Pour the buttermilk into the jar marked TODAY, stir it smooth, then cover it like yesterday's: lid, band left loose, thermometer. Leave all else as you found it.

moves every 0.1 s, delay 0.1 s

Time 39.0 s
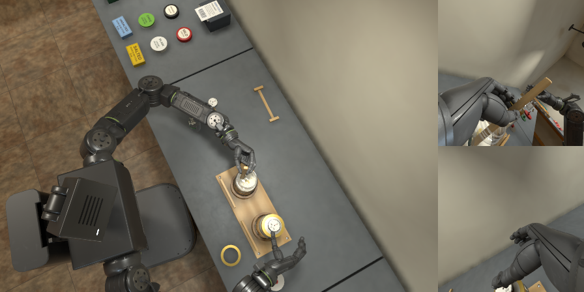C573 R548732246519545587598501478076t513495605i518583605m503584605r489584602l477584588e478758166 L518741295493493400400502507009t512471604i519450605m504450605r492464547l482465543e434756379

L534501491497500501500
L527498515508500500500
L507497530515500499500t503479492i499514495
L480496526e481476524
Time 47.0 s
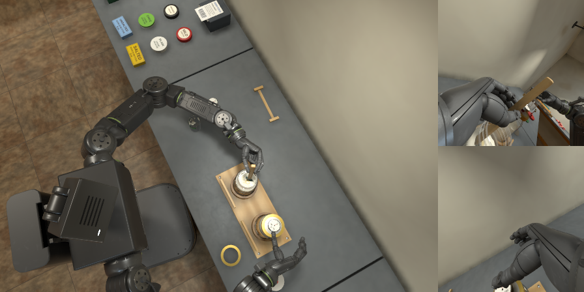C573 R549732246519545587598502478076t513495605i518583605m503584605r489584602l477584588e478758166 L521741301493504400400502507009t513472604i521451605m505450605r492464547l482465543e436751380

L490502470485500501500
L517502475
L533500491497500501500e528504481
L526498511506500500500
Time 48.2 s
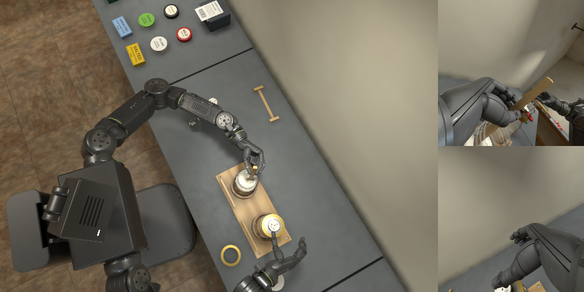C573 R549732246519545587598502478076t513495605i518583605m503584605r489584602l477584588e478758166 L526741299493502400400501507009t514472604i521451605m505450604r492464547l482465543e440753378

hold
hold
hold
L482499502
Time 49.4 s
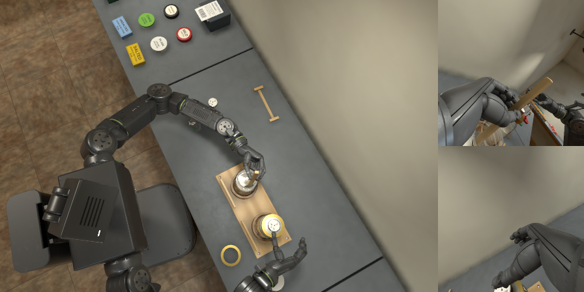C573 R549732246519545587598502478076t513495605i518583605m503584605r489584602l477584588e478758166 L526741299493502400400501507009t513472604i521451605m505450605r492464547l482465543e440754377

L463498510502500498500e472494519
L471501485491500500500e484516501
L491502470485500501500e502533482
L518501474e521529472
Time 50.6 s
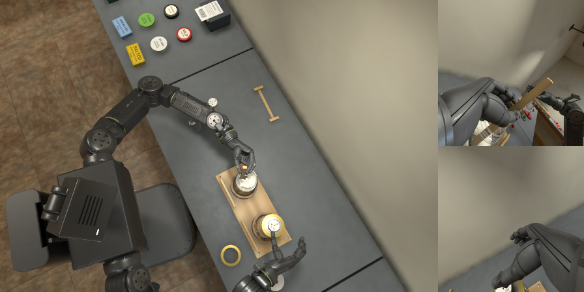C573 R548732246519545587598501478076t513495605i518583605m503584605r489584602l477584588e478758166 L518741295493493400400502507009t513472604i520451605m505450605r492464547l482465543e434757379

L534500491497500501500
L527497515509500500500
L507496531515500499500
L480496526e481477524
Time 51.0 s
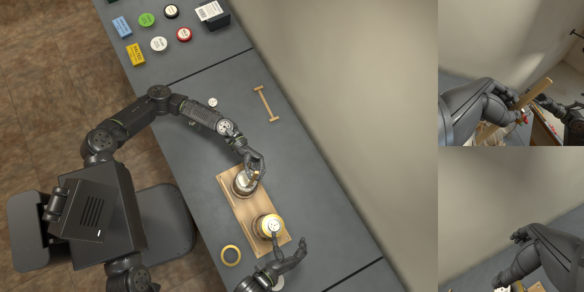C573 R549732246519545587598502478076t513495605i518583605m503584605r489584602l477584588e478758166 L526741299493502400400501507009t513472604i520451605m505450605r492464547l482465543e440755376

L464498510503500498500e473492520
L470501485491500499500
L490503470485500501500
L518502474
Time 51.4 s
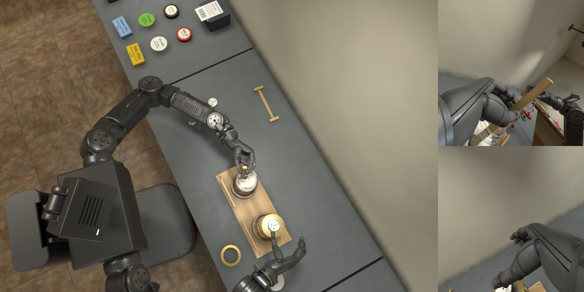C573 R548732246519545587598501478076t513495605i518583605m503584605r489584602l477584588e478758166 L518741297493496400400502507009t513472604i520451605m505450605r492464547l482465543e434757379

L534499491497500501500
L527498515508500500500
L507497531515500499500
L479497526
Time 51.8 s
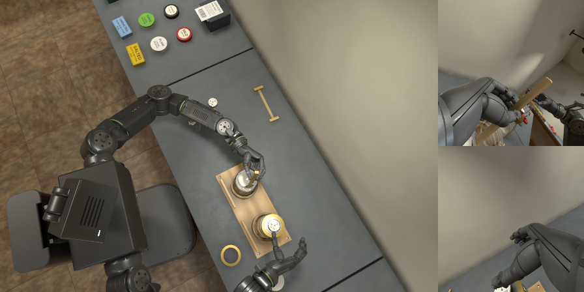C573 R549732246519545587598502478076t513495605i518583605m503584605r489584602l477584588e478758166 L527741297492499400400501508009t513472604i520451605m505450605r492464547l482465543e440756376

L463497510503500499500e472491521
L470500485492500500500e484512503
L491502470485500501500e503526484
L518502474e522522475
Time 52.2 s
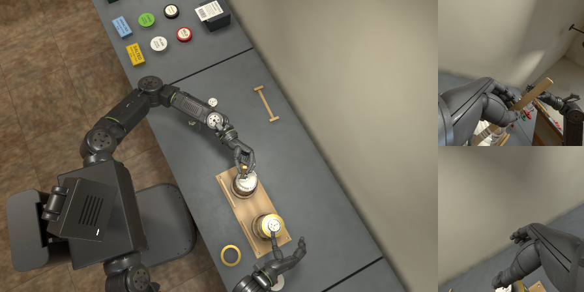C573 R548732246519545587598501478076t513495605i518583605m503584605r489584602l477584588e479758166 L518741297493496400400502507009t513472604i520451605m505450605r492464547l482465543e434756379

L534500491497500501500
L527498516508500500500
L507497531515500499500t502478491i497515493m500506497
L479497526
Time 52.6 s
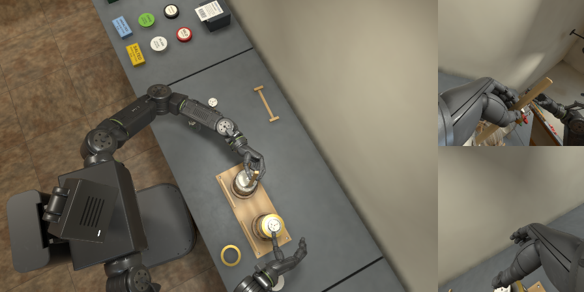C573 R549732246519545587598502478076t513495605i518583605m503584605r489584602l477584588e478758166 L526741299492502400400501508009t513472604i521451605m505450605r492464547l482465543e440755376

L463498509503500498500
L470501484492500500500
L491502470485500501500
L517501475
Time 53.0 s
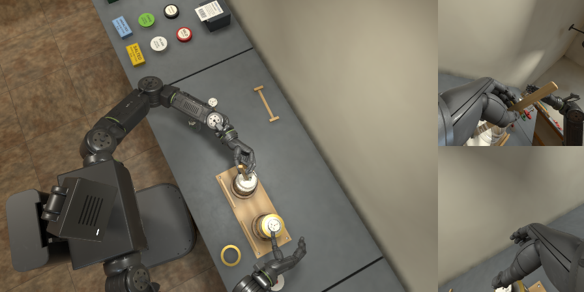C573 R548732246519545587598501478076t513495605i518583605m503584605r489584602l477584588e478758166 L518741296493496400400502507009t511472604i522452605m505449605r492464547l482465543e434757379

L533500491497500501500e528505480
L526498511506500500500e519487496
L510497521510500499500e505479509
L498497519509500499500
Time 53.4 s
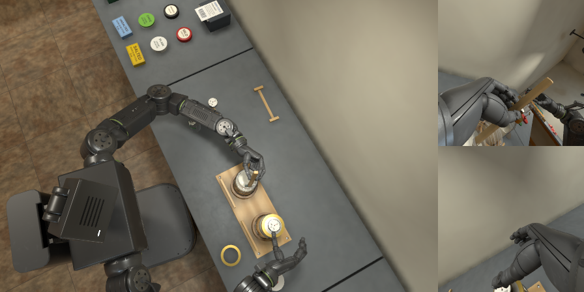C573 R549732246519545587598502478076t513495605i518583605m503584605r489584602l477584588e479758166 L526741298492499400400501508009t513472604i522452605m505450604r492464547l482465543e441756375

hold
hold
Lt503477491i495515493m500506498
hold
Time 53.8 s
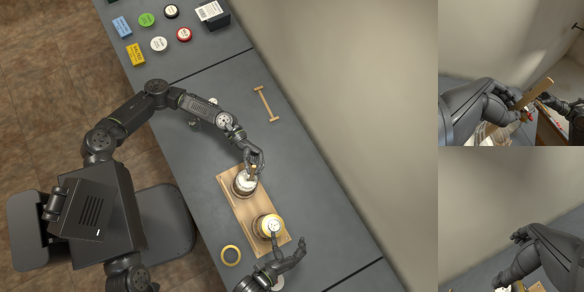C573 R549732246519545587598502478076t513495605i518583605m503584605r489584602l477584588e479758166 L526741299492502400400501508009t513472604i521452605m505450604r492464547l482465543e440753377

hold
hold
hold
Lt504478491i498515494
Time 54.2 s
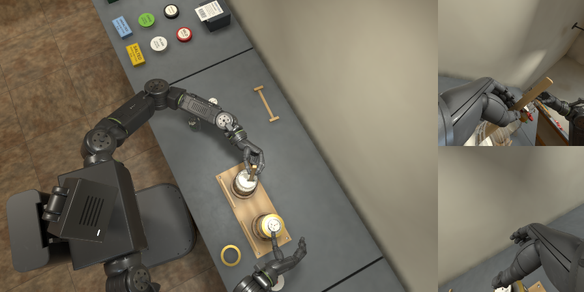C573 R549732246519545587598502478076t513495605i518583605m503584605r489584602l477584588e478758166 L526741299492502400400501508009t512472604i519451605m506450605r492464547l482465543e440753377

hold
hold
hold
Lt503480492m499505498
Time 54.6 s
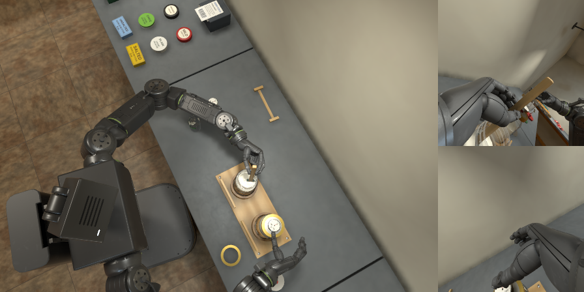C573 R549732246519545587598502478076t513495605i518583605m503584605r489584602l477584588e479758166 L526741299492502400400501508009t513472604i522451605m506450605r492464547l482465543e440753377

Li496514494
Lt503481493i496513494m500505498
Lt503482493
hold
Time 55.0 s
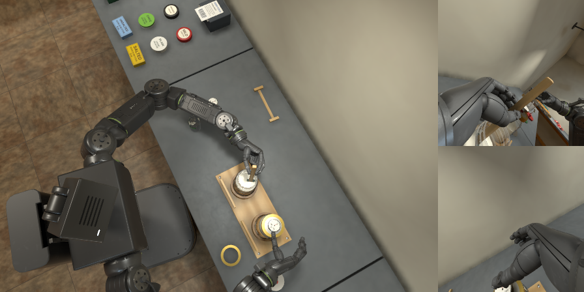C573 R549732246519545587598502478076t513495605i518583605m503584605r489584602l477584588e479758166 L526741299492502400400501508009t513472604i521451605m506450605r492464547l482465543e440753377

hold
Lt503480492
Lt504478491
L497498500
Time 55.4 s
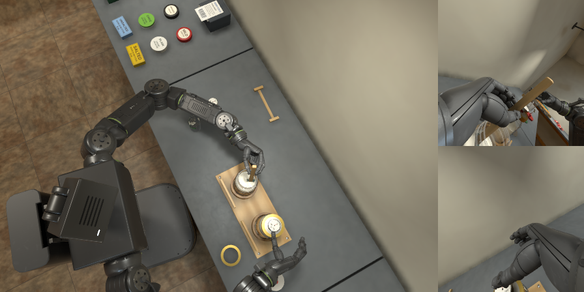C573 R549732246519545587598502478076t513495605i518583605m503584605r489584602l477584588e479758166 L526741299492502400400501508009t513472604i521451605m506450605r492464547l482465543e440753377

L495494498499500499500
L493487497498500499500i496514494m499506497
L491476495497500500500
L490463495497500500500t504478491
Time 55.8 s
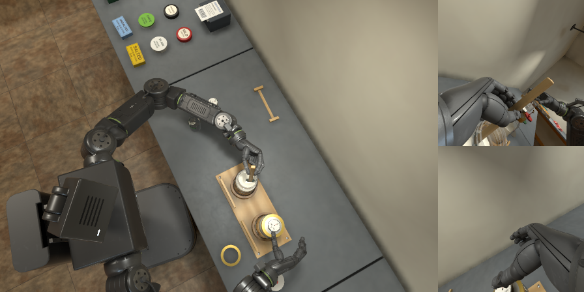C573 R549732246519545587598502478076t513495605i518583605m503584605r489584602l477584588e479758166 L524737298492500400400501508009t513472604i518451605m506450605r492464547l482465543e439752378

L492450496i499514494
L494441498498500500500
L496434499e509456507
L498433502500500500500
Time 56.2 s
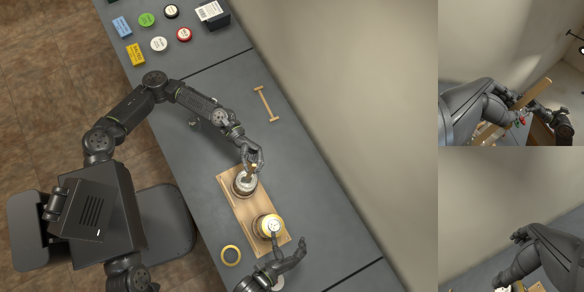C573 R549732246519545587598502478076t513495605i518583605m503584605r489584602l477584588e478758166 L522719297493498400400501507009t513472604i519451605m505450604r492464547l482465543e441741381

L502437506504499500500
L506449513509498501500
L513467522516496503500
L518489531522494504500
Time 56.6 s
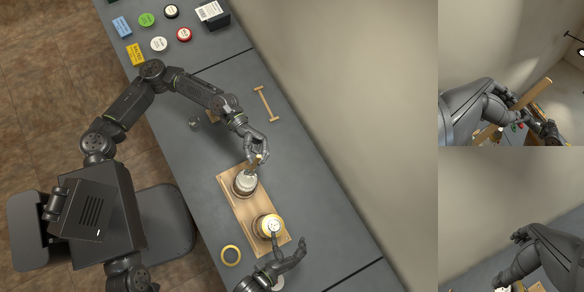C573 R549732246519545587598502478076t513495605i518583605m503584605r489584602l477584588e478758166 L526700302495510401400499505009t513472604i519451605m505450604r492464547l482465543e443724382

L522512539526493505500
L524531543529493506500e499476498
L524545545530492506500
L523552545531492506500
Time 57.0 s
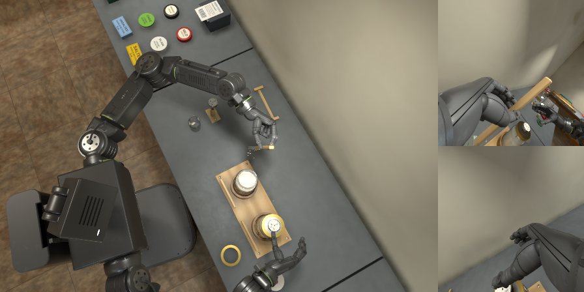C573 R549732246519545587598502478076t513495605i518583605m503584605r489584602l477584588e478758166 L535712317501542409400492495009t513472604i519451605m505450604r492464547l482465543e443715381

L522555545531493506500
L522556545530493506500t503477491
L521557545530493506500
L520557545530493505500e514495490
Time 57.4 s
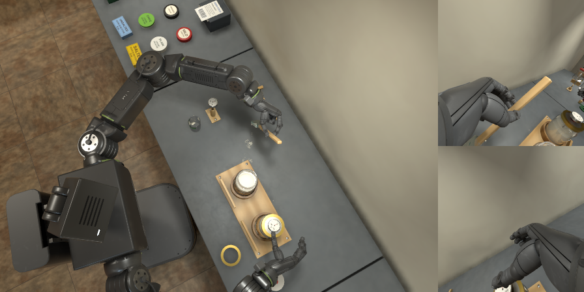C573 R549732246519545587598502478076t513495605i518583605m503584605r489584602l477584588e479758166 L542730331504568427402489485009t513472604i519451605m505450605r492464547l482465543e445714380

L519557545531493505500
L518557546531493505500
L517557546530493505500
L517558547530493506500
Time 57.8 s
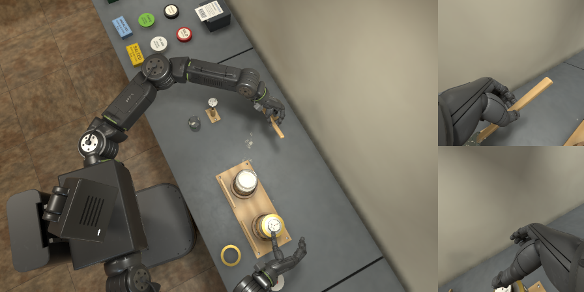C573 R549732246519545587598502478076t513495605i518583605m503584605r489584602l477584588e479759166 L549750348504589455404491473009t512471604i519451605m506449605r492464547l482465543e450713376

L516558547530493506500
L515557546530493505500
L513554543528494504500e523514478
L511547537524495504500
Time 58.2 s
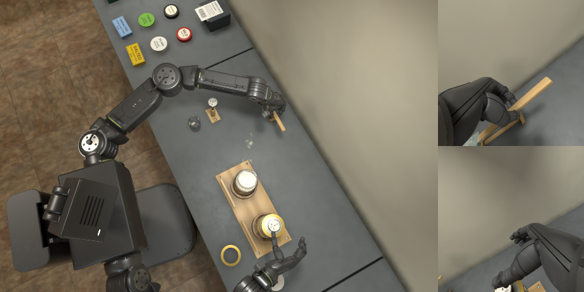C573 R549732246519545587598502478076t513495605i518583605m503584605r489584602l477584588e479758166 L555772367499600491408496462009t512471604i519451605m506449605r492464547l482465543e457718370

L507536528519496503500
L504524518513497502500
L502513508
hold
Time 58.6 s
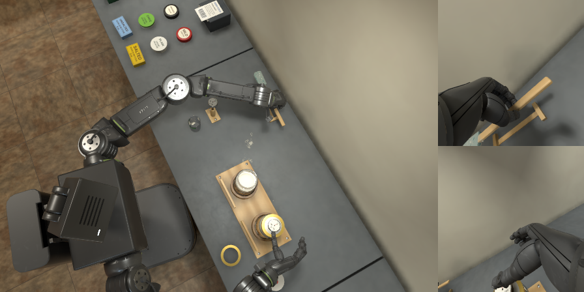C573 R549732246519545587598502478076t513495605i518583605m503584605r489584602l477584588e478758166 L557780374497600506409499459009t512471604i519451605m506449605r492464547l482465543e462721364

hold
hold
hold
Lt505479491m499508497
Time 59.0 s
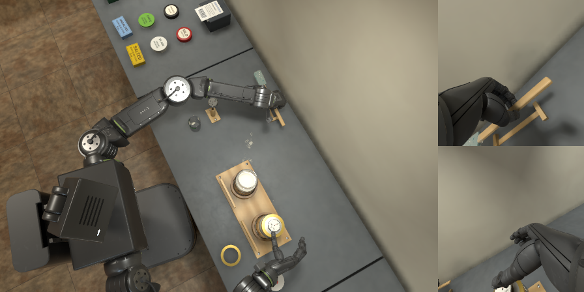C573 R549732246519545587598502478076t513495605i518583605m503584605r489584602l477584588e478758166 L557780374497600506409500459009t512471604i519451605m506449605r492464547l482465543e462722364

L498501500
L498505500
L498511501501500500500
L498517501
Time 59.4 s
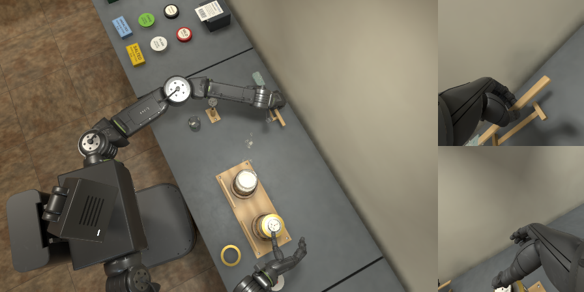C573 R549732246519545587598502478076t513495605i518583605m503584605r489584602l477584588e478758166 L557782374497600506409500459009t513472604i519451605m505450605r492464547l482465543e462722364

L498522501
L497524501
L498523500t504480492i498513495m500507497
L498521500
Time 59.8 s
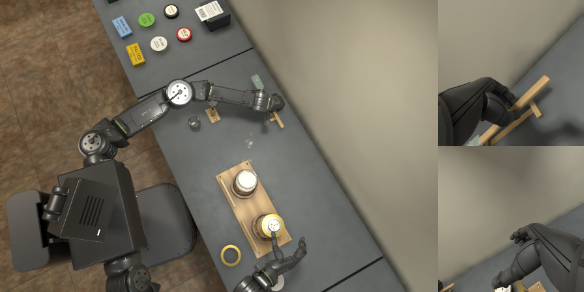C573 R549732246519545587598502478076t513495605i518583605m503584605r489584602l477584588e478758166 L557791374497600507409500459009t513472604i519451605m505450605r492464547l482465543e463727363

L499517500
L498513499
L498507500
L498503500t503481493i498513495m500506497
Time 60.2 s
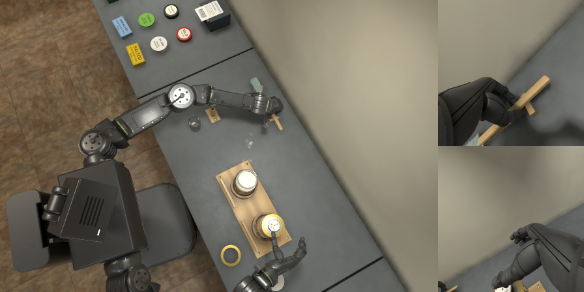C573 R549732246519545587598502478076t513495605i518583605m503584605r489584602l477584588e478758166 L557795374497600507409500459009t513472604i519451605m505450605r492464547l482465543e464730362

hold
hold
Li498512495
Lt503482494m499505498
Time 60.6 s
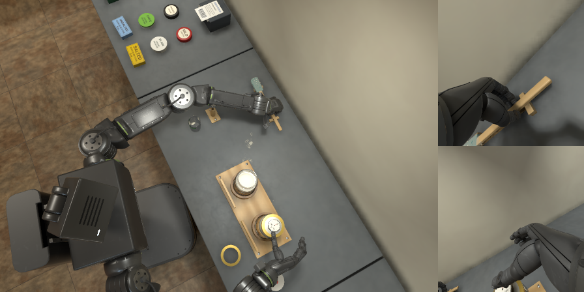C573 R549732246519545587598502478076t513495605i518583605m503584605r489584602l477584588e478758166 L557796374497600507409500459009t513472604i519451605m506450605r492464547l482465543e464730362

Lt501491497i499505498m500502499
Lt501500500i501500500m501500500
Lt500501500i500499500m500499500
Lt500502500i500499500m500498500
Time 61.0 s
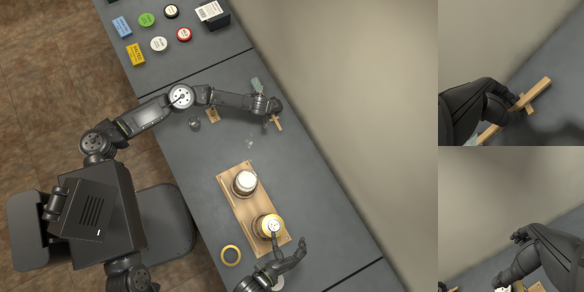C573 R549732246519545587598502478076t513495605i518583605m503584605r489584602l477584588e478758166 L557796374497600507409500459012t513474605i520450605m506449605r492464547l482465543e464730362

Lt500502500i500498500m500498500
Lt500503500i500497500m500497500
Lt500508500i500491500m500492500r500501503l500502502
Lt500508500i500491500m499492500l500502504
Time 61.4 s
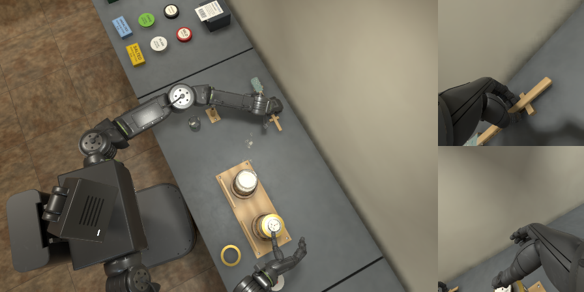C573 R549732246519545587598502478076t513495605i518583605m503584605r489584602l477584588e478758166 L557796374497600507409500459020t513477605i519446605m506445605r492464548l482466543e464730362

Lr500502506
hold
Lm500499500r500500503l500499503
Lr500500502
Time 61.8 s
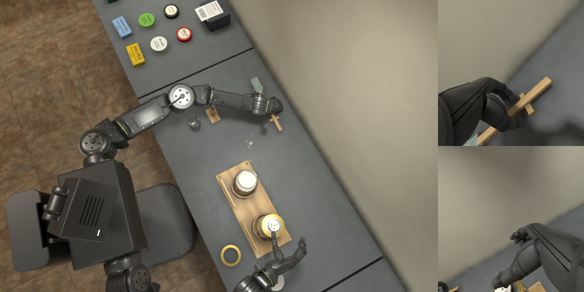C573 R549732246519545587598502478076t513495605i518583605m503584605r489584602l477584588e478758166 L557796374497600507409500459032t512483605i520439605m505439605r492466553l482467547e464730362

Lr500500502
hold
hold
Ll501501501
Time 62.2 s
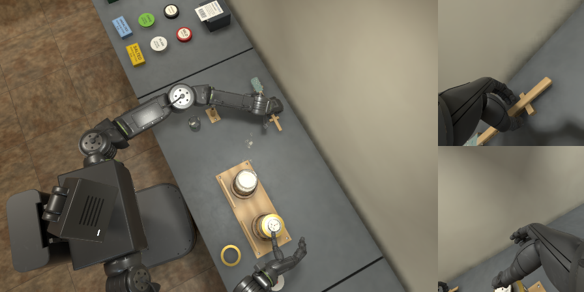C573 R549732246519545587598502478076t513495605i518583605m503584605r489584602l477584588e478758166 L557796374497600507409500459032t512483605i520439605m505439605r492466555l481466549e464730362

Rt500499500i500501500r500498500
Rt500497499i501503499m501502500r500481499l500492503
Rt500496499i502505499m501504500r501457484l503468502
Rt500495499i502505499m502505500r502454463l506451483
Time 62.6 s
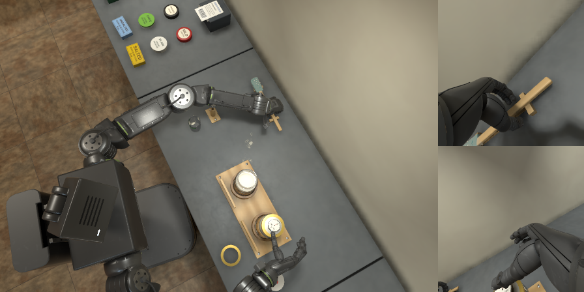C573 R549732246519545587598502478081t512492604i519587605m504586605r489552595l478563592e478758166 L557796374497600507409500459032t512483605i520439605m505439605r492466555l482467550e464730362

Rm501504500r502470458l505459462
Rr501490470l503480463
Rl500497478
Rl500501494
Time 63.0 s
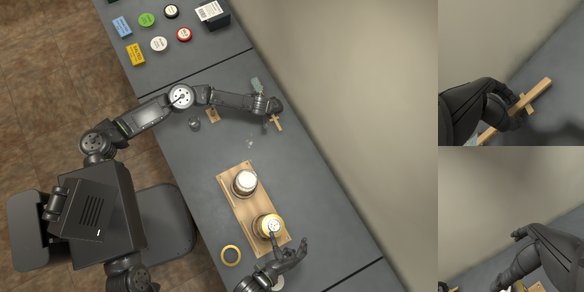C573 R549732246519545587598502478081t512489603i520589604m505589605r491533558l482532554e478758166 L557796374497600507409500459032t512483605i520439605m505439605r492466555l482467550e464730362

R499500500t500503501i500497501m500497500r500500498l500501496 L498498500
R499503497498498499500t500509501i500491501m500491500 L498496500
R500508493495495497500t500511501i500489501m500488500 L498493500
R501516487490490495500t500512500i500488500m500488500 L498488499
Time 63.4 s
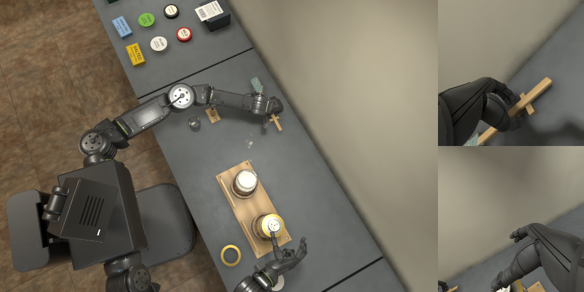C573 R549734244517547586598499481068t512499605i520579606m505579605r491533556l482533550e477758165 L557794374497600507409500459032t512483605i520439605m505439605r492466555l482467550e464730362

R502523482485485494500t500511500i500489500m500488500 L498482499
R502529477481482492500t500505500i500498500m500497500 L499475500e501485501
R502533475479480491500t501522498i499489499m500489498r500501498l501500498 L499473500
R502535474479479491500t500504500i500497500m500497500r500501500l501500500 L498476500
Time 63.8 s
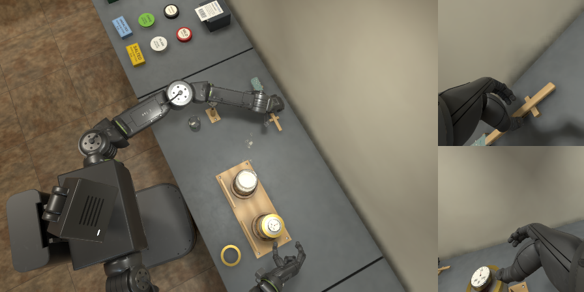C573 R549743238506562578599490500050t513509604i520572606m505571605r491533555l482533550e473753159 L557788374497600507409500459032t512483605i520439605m505439605r492466555l482467550e463725363

R502535474478478491500t501514498i500493499m500492499r500500499l500500499 L498482500
R502535474478478491500t500493500i500502500m500502501r500500501l500500501
R501536475477478491500
R500536475478478490500
